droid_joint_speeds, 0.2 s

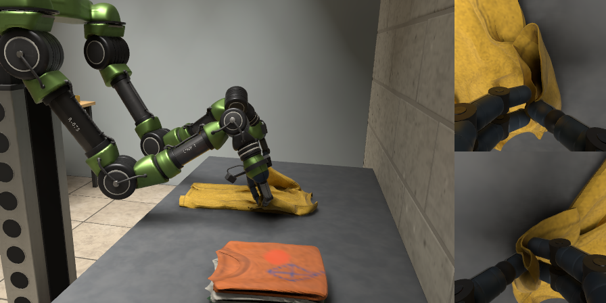R joints -10 25 96 -25 -94 -109, 666 -127 856, 22 28 -93, -49 86 14, 0, tips 0 -7 143, 12 6 145, -12 6 146. L joints -18 28 99 -36 -100 -108, 655 98 893, 26 -15 -95, 45 89 -2, 0, tips 0 6 143, 12 -8 146, -12 -6 145. Torso joints 508. Base. Camera 677 -1136 1268, -11 96 -26, 99 12 1

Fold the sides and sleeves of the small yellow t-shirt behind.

[0.11, 0.03, -0.01, 0.15, 0.17, -0.25, 1.00, 0.000, 0.000, 0.000, 0.000, 0.000, 0.000, 0.000, 0.000, 0.000, 0.23, 0.00, 0.01, 0.32, 0.23, -0.29, 1.00, 0.000, 0.000, 0.000, 0.000, 0.000, 0.000, 0.000, 0.000, 0.000, 0.000, 0.000, 0.000, 0.00]
